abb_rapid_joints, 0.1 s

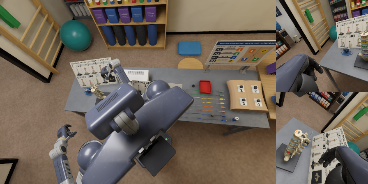R joints -22 39 31 85 4 -88 -36, 583 -126 317, 1 3 -100, 87 49 2, 47, tips 15 16 125, 24 79 126, 6 77 125, -10 40 66, -21 39 59. L joints 105 73 -101 116 73 -39 15, 423 332 344, 17 -26 -95, -98 0 -17, 30, tips 15 -16 124, 15 -78 125, 7 -43 74, -10 -40 66, -21 -39 59. Torso joints 748. Base. Camera -108 -11 1305, 37 -18 -91, -68 -72 -14
T_ROB_R: MoveAbsJ [-22.2,39.0,31.2,85.0,4.0,-88.4,-36.4], vmax, fine, tool0;
T_ROB_R: g_MoveTo 47.4;
T_ROB_R: Set_thumb [15.2,15.6,124.7];
T_ROB_R: Set_index [23.8,79.1,125.9];
T_ROB_R: Set_middle [6.1,77.0,125.5];
T_ROB_R: Set_ring [-9.8,40.0,65.9];
T_ROB_R: Set_little [-21.2,39.3,59.2];
T_ROB_L: MoveAbsJ [105.1,72.7,-101.3,115.6,73.5,-38.6,14.5], vmax, fine, tool0;
T_ROB_L: g_MoveTo 29.9;
T_ROB_L: Set_thumb [15.4,-15.6,124.2];
T_ROB_L: Set_index [15.2,-77.8,125.2];
T_ROB_L: Set_middle [6.6,-43.3,74.3];
T_ROB_L: Set_ring [-9.6,-40.1,65.7];
T_ROB_L: Set_little [-21.2,-38.7,59.2];
Set_torso [748.1];
Set_base [0.0,0.0,0.0];

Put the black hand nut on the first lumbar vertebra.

T_ROB_R: MoveAbsJ [-18.1,37.1,33.4,88.9,4.6,-91.3,-38.6], vmax, fine, tool0;
T_ROB_R: g_MoveTo 42.2;
T_ROB_R: Set_thumb [15.2,18.0,124.2];
T_ROB_R: Set_index [23.8,76.6,124.9];
T_ROB_R: Set_middle [6.1,75.3,125.0];
T_ROB_R: Set_ring [-9.9,39.9,65.8];
T_ROB_R: Set_little [-21.0,39.3,59.2];
T_ROB_L: MoveAbsJ [105.1,72.6,-101.4,115.6,73.3,-38.6,14.6], vmax, fine, tool0;
T_ROB_L: g_MoveTo 30.3;
T_ROB_L: Set_thumb [15.5,-15.5,124.1];
T_ROB_L: Set_middle [6.6,-43.3,74.4];
T_ROB_L: Set_ring [-9.7,-40.0,65.7];
T_ROB_L: Set_little [-21.0,-38.8,59.1];
Set_base [-0.1,0.2,0.0];
